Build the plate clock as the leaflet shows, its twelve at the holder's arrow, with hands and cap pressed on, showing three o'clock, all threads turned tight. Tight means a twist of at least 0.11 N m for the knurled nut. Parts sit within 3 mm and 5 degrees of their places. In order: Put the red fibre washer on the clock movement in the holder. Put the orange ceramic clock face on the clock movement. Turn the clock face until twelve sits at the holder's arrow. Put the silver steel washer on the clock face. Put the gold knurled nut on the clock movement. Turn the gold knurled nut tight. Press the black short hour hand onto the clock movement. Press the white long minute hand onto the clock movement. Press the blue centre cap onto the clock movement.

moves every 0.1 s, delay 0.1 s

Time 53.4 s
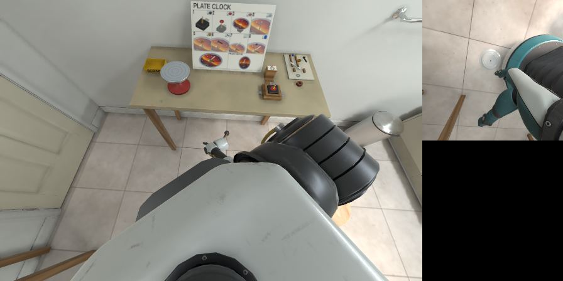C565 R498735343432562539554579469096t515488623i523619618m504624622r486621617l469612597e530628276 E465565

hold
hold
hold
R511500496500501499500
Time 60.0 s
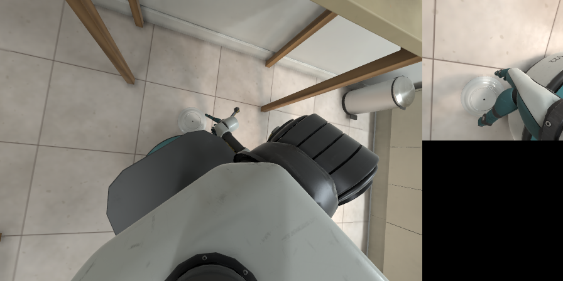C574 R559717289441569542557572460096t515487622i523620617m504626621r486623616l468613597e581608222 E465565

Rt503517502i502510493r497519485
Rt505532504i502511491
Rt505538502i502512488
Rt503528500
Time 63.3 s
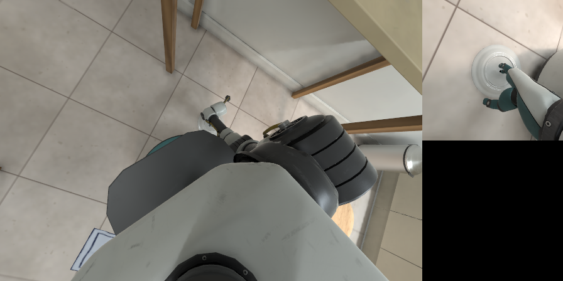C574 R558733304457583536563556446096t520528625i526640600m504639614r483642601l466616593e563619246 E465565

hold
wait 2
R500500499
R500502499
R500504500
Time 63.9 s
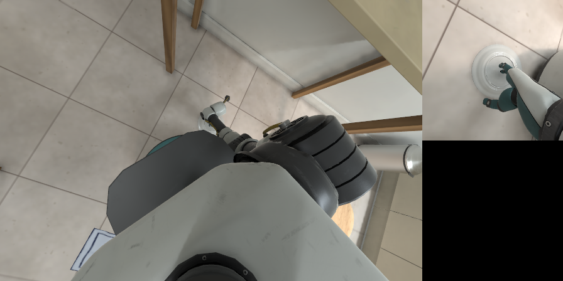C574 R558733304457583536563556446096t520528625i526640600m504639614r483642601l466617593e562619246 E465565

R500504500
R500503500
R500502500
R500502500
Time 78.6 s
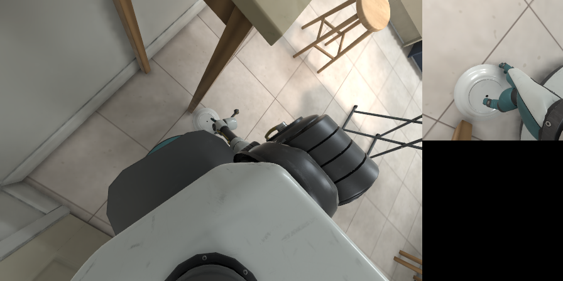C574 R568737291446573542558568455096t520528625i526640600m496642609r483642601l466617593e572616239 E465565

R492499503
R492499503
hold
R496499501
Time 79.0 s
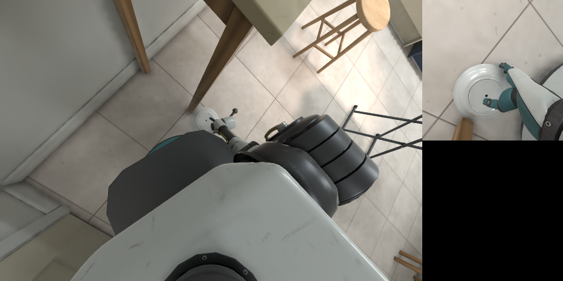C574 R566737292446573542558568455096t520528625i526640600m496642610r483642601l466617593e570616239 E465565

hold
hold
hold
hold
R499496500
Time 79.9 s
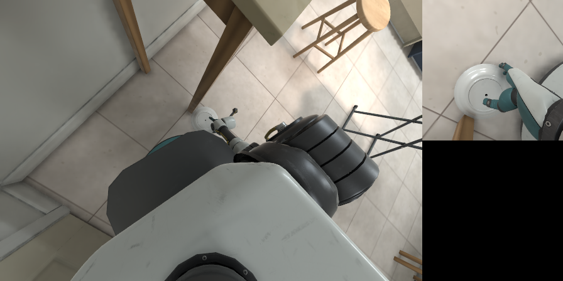C574 R567735292446572543557569455095t520528625i526640600m496637613r483642601l466617593e572615237 E465565

R513502495
R510505497
R505506499
hold
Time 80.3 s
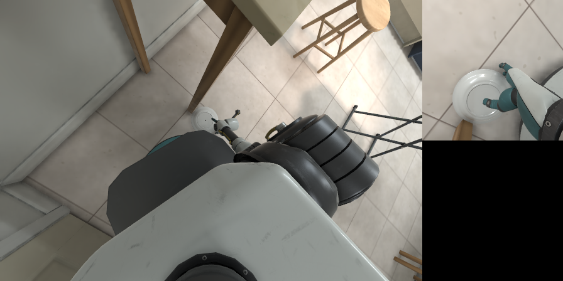C574 R571737290445572543556570456095t520528625i526640600m496636614r482642601l466617593e572616239 E465565

R499500501
R495500502
R492500505
R490499506
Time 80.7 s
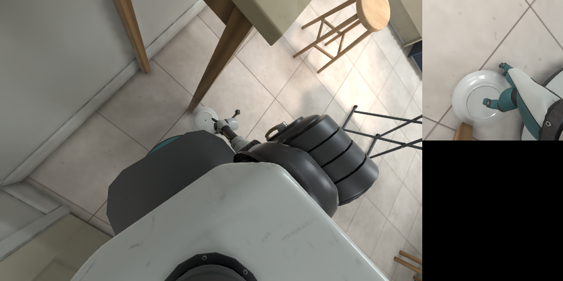C574 R571737291446573542557569455095t520528625i526640600m495637613r482642600l466617593e571616240 E465565

R489499507
R489499507
R489499507
R490499507
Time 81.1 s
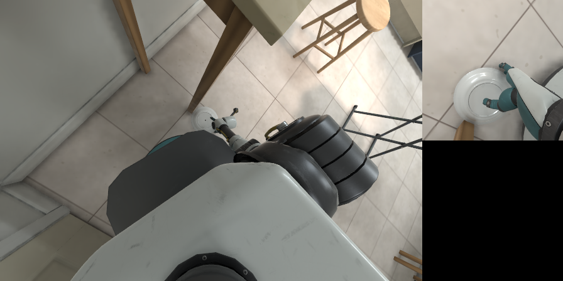C574 R568738293447574541558568454096t520528625i526640600m495642609r482642600l466617593e570617241 E465565

R490499507
hold
hold
hold
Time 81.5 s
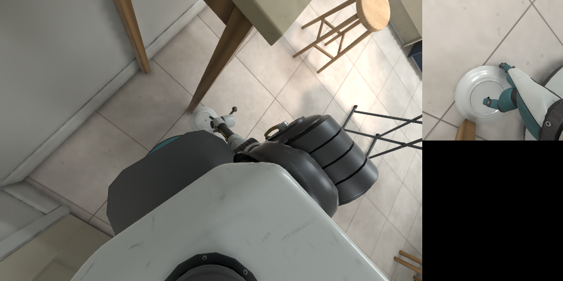C574 R567738294447574541558567454096t520528625i526640600m495646606r482642600l466617593e569617242 E465565

R492497505504501504500
R490496506505501505500
R490494506506500506500m501490509
R491493506507500508500
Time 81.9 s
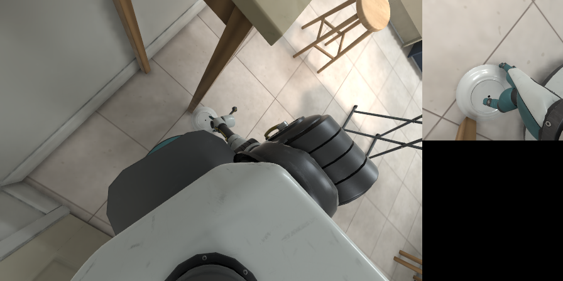C574 R566737295445572542557569456096t520528625i526640600m494647604r482642601l466617593e570617241 E465565

R494493504508500510500
R495492503509501511500
R496491502510501511500
R497490501510501512500
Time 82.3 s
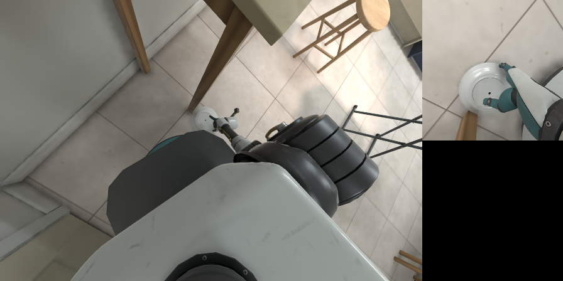C574 R566734294439564547551577460096t520528625i526640600m494650602r483642601l466617593e574615239 E465565

R497488501510501512500
R497486502510501512500
R497484502510500511500
R497482503509500510500
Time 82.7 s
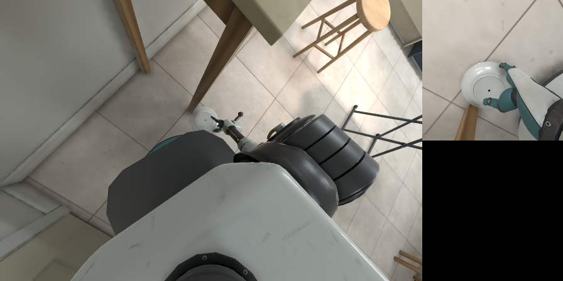C574 R568730293433552552541585468096t520528625i526640600m495652600r483642601l466617593e581612237 E465565

R496481502508500509500
R496480502507501509500
R496479502507501509500
R496479502507501510500
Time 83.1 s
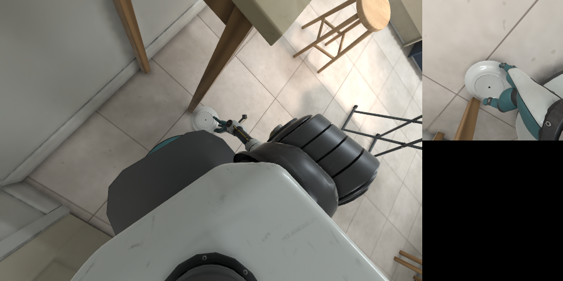C574 R569725292429543556534590473096t520528625i526640600m495653600r483642601l466617593e587608235 E465565

R495481502507500509500
R494483504506500508500
R492487504
hold
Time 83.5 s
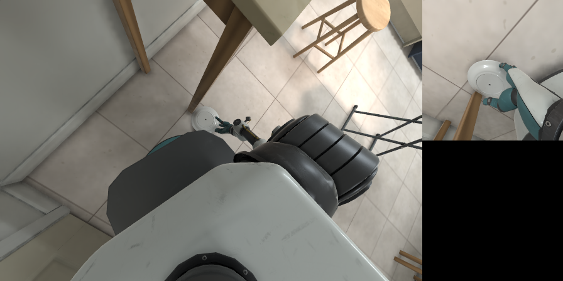C574 R571720291427536557529593478096t520528625i526640600m495653600r483642601l466617593e593605235 E465565

hold
hold
R491491505503500505500
R491487505503500506500
R491481506504501507500
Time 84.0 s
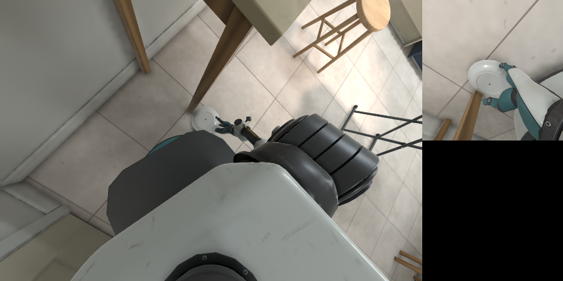C574 R571719291426535557528594478096t520528625i526640600m495653600r483642601l466617593e594603235 E465565

R491477506504501509500
R491475507504500510500
R490476507504500510500
R490476507505500510500
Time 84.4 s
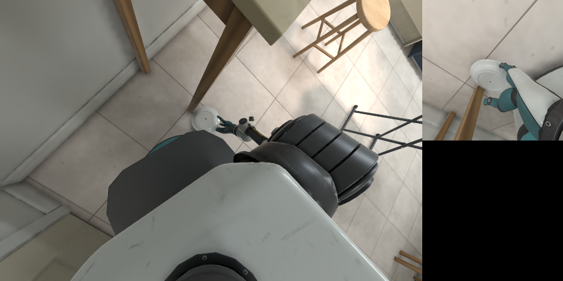C574 R571712292424530558522595480096t520528625i526640600m495653600r483642601l466617593e600599235 E465565

R490476507505500510500
R489477508505500510500
R488478508504500510500
R488479508504500511500
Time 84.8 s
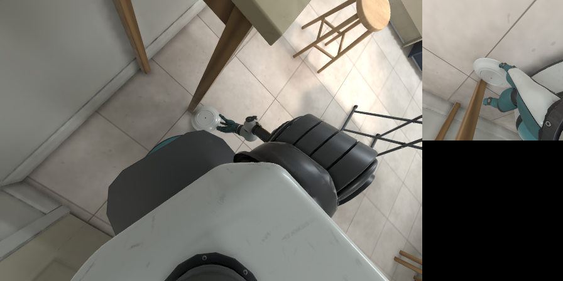C574 R571704293422523559515597482096t520528625i526640600m495652600r483642601l466617593e605593236 E465565

R488480508505500511500
R489483508505500510500
R489487507
R489492506504500507500
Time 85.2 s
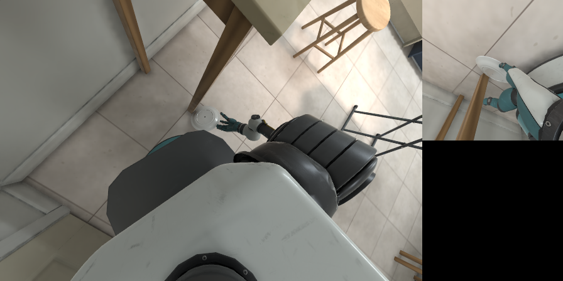C574 R570698294420516558509598484096t520528625i526640600m494651601r483642601l466617593e609590238 E465565

hold
hold
hold
R490497504m508483515
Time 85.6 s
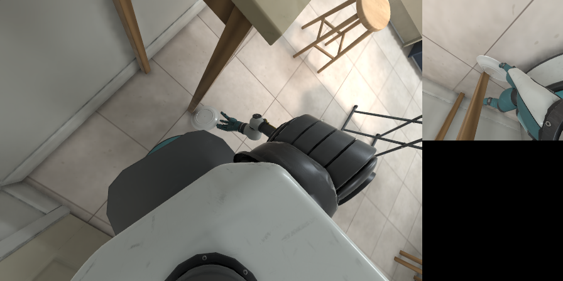C574 R570697294420516558508598484096t520528625i526640600m494650602r483642601l466617593e609590238 E465565

Rm508481516
hold
hold
Rm502484512
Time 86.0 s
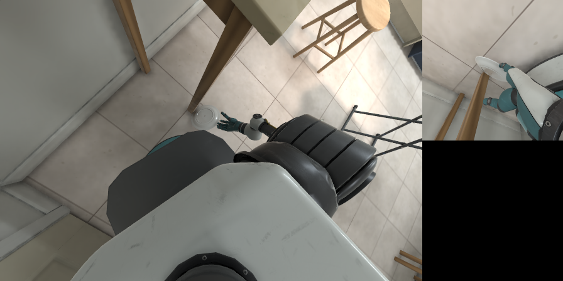C574 R571697294420516558508598484096t520528625i526640600m502645607r483642601l466617593e609589238 E465565

hold
hold
Rm500486510
hold
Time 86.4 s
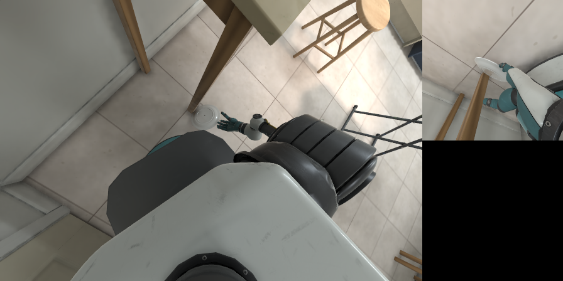C574 R571697294420517558509598484096t520528625i526640600m504643609r483642601l466617593e609589238 E465565

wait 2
R488497505m500487509
R489495505505501508500
R489495504505501510500
R489496504506500512500m500489508
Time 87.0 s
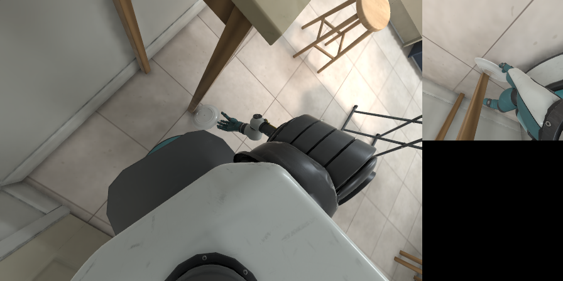C574 R571696294420515559507599484096t520528625i526640600m504639612r483642601l466617593e610589238 E465565

R488497505506500514500m501490507
R486497506507500515500
R485498507508500516500m500497503
R486499506508500515500
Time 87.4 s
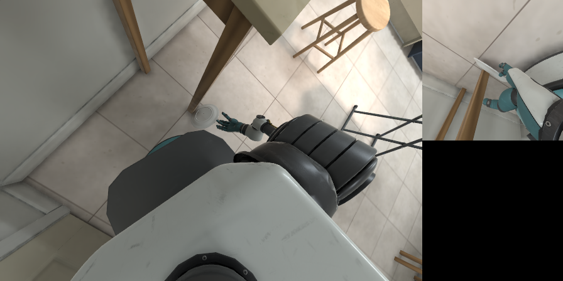C574 R570695294419505558497599487085t520528625i526640600m506617623r483642601l466617593e606593240 E465565

R489500505507501514500
R490501504506500513500
R492502505505500512500
R492502505505500511500
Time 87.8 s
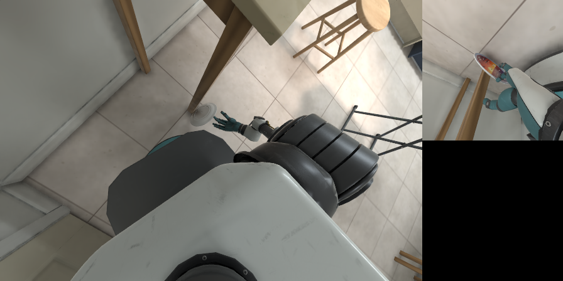C574 R568695295419489558481598494078t520528625i526640600m506604627r483642601l466617593e599600244 E465565

R493502505505500510500
R493501503504500508500
R493500502503500505500
hold
